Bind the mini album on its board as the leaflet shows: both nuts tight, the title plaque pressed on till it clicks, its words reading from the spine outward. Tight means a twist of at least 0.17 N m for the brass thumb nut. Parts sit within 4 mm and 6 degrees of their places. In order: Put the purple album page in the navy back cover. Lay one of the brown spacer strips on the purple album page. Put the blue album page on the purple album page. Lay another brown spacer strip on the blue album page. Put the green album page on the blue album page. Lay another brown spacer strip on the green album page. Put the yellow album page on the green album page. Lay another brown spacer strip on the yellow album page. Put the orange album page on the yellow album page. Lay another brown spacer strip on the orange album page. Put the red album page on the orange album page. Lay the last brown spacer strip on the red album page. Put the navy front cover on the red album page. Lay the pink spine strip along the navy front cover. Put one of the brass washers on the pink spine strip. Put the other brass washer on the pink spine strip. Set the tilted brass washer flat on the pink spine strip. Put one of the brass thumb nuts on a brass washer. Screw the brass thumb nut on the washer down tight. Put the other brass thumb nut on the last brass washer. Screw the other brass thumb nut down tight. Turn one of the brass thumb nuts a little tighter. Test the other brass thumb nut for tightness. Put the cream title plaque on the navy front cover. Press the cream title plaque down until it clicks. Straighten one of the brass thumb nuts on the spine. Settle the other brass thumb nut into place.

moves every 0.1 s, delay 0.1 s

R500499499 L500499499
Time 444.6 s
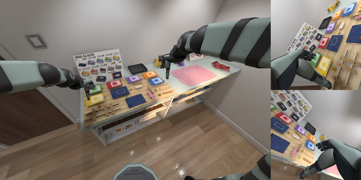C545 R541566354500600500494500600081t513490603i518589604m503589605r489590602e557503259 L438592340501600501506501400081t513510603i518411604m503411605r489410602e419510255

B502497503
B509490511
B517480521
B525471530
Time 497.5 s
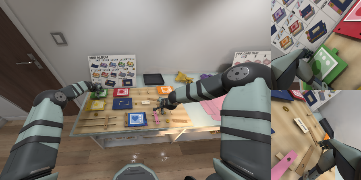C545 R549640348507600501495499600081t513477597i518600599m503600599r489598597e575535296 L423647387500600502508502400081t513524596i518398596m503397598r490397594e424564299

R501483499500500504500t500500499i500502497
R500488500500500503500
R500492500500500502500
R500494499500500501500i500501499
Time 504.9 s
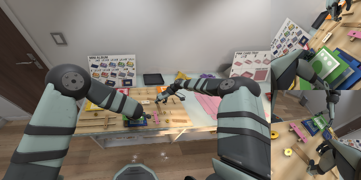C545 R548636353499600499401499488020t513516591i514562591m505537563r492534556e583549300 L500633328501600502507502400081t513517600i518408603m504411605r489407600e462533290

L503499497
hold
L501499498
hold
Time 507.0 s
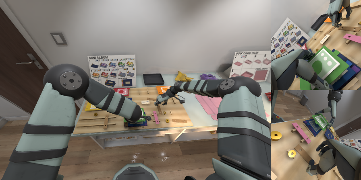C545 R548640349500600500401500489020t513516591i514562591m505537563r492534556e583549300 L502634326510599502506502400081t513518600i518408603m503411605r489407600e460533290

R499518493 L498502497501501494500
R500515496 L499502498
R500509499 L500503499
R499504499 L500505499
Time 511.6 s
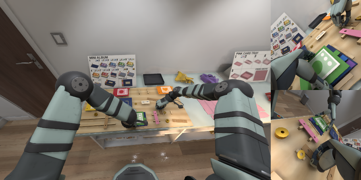C545 R548648347500600500401500489000t514533591i516543592m505537562r492534555e583553302 L502645326517598503506502400081t513518600i518408603m504410605r489407600e458541296

Rm500500497 L499499499t500501499i500499499m500499499r500499499
Rm500500497r500500498 L500496499t500501499m500499499r500498499
Rr500500498 L500491499t500501499i500499500m500499499
Rm500500497r500500498 L499484499t499504498i500496498m500496498r500495497
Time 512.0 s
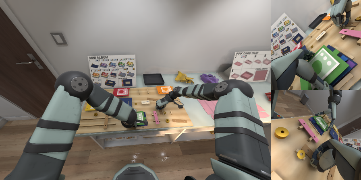C545 R548649347500600500401500489000t514534591i516542591m505537558r492534552e583553302 L502644325517598503505502400081t513519599i518406602m503409605r489406599e458541295

Rr500500498 L499475499t499506496i500493495m500490494r500492495
Rm500500498r500500498 L499471499t500504497
Rm500500498r500500498 L499477499t498500499r500497498
Rm500500498r500501498 L500486498t500498500i500498499
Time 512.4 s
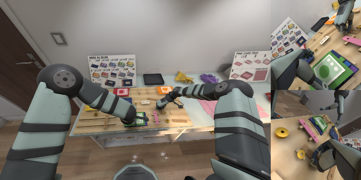C545 R548649347500600500401500489000t514534591i516542591m506537555r492534550e583553302 L502635326517598503505502400081t513525596i518401598m503401600r489398595e456534292

Lm500499499
Rm500501498
Rr500501499
L499499499
R499497499t501504498i501497498m500500501 L497499500
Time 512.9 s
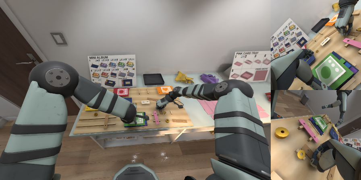C545 R548649347500600500401500489000t514534591i516542591m506538553r492535548e583553302 L502631325517598503505502400081t513523596i518399597m503398598r489398595e455531290

R499492499t500497501i499505500m500499503r500499502 L492500502
R499484499t499488501i498515500m500500505r500498505 L483501505500500501500
R499472499t499485500i497519500m500499507r500497506 L472501509
R499468500t499486500m500500504r500499505 L461501513500499502500
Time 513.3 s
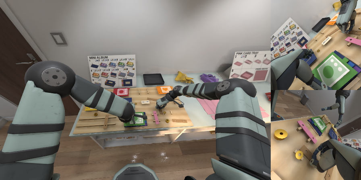C545 R548645347500600500401500489000t514531591i516547591m506537555r492534549e583550301 L498632327516599503505502400081t513523596i518399597m503398598r489398595e451531290

R499475504i499508500m500500505r500500504 L453502515499499503500
R499486507t500496500m500500503 L451502517499500503500
R499496508 L450502518500500503500e457507496
R499502507 L450502518500500503500e459508494
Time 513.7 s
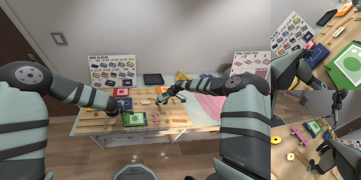C545 R548635349500600500401500489019t513518591i514561592m506537561r492533555e583545299 L482632333513599502506502400081t513522596i518399597m503398598r489398595e436531290

R499503505 L449503518500499503500e463508492
R499502502 L449502517500499503500e468508491
R499501500 L449501517500500504500e471508490
R499500500 L450501517500500504500
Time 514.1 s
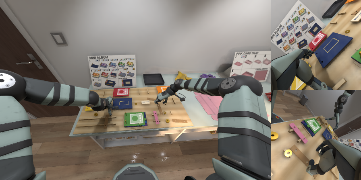C545 R548636352500600500401500489020t513517591i514562592m506537562r492533555e583548300 L460634341508600502507502400081t513522596i518399597m503398598r489398595e419534285

L451502517500500503500
L454502516500500503500
L461502514
L471501510500499502500
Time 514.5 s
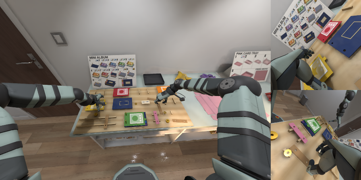C545 R548636352500600500401500489020t513517591i514562592m506537562r492533555e583548300 L436635351502600502507502400081t513522596i518399597m503398598r489398595e409538281

L479500506
L487499504
L492500502500500501500
L495500501
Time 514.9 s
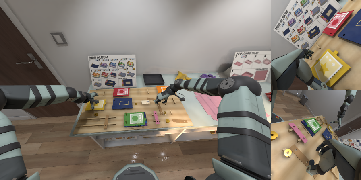C545 R548636352500600500401500489020t513517591i514562592m506537562r492533555e583548300 L425635354501600502507502400081t513522596i518399597m503398598r489398595e406539280

L497500500
L498499500
hold
L499499499
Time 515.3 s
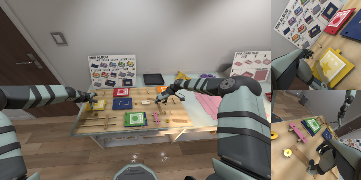C545 R548636352500600500401500489020t513517591i514562592m506537562r492533555e583548300 L424635355500600502507502400081t513522596i518399597m503398598r489398595e406540280

hold
hold
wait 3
L501499499
L502499499
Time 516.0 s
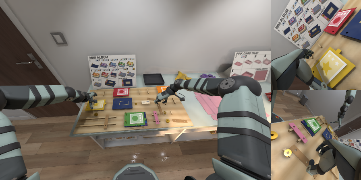C545 R548636352500600500401500489020t513517591i514562592m506537562r492533555e583548300 L423635355500600502508502400081t513522596i518399597m503398598r489398595e406540280

hold
hold
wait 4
R501503497
R502507494
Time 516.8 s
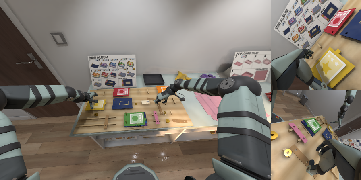C545 R548636352500600500401500489020t513517591i514562592m506537562r492533555e583548300 L424635355500600502507502400081t513522596i518399597m503398598r489398595e406540280

R503513490
R503517487500499500500
R503519489
R502519493
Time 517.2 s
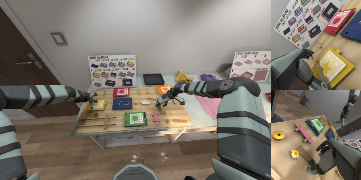C545 R549643348500600500401500488020t514517591i514562592m506537562r492533555e583549300 L424635355500600502507502400081t513522596i518399597m503398598r489398595e406540280

R501515497
R500509499
R500504499
hold
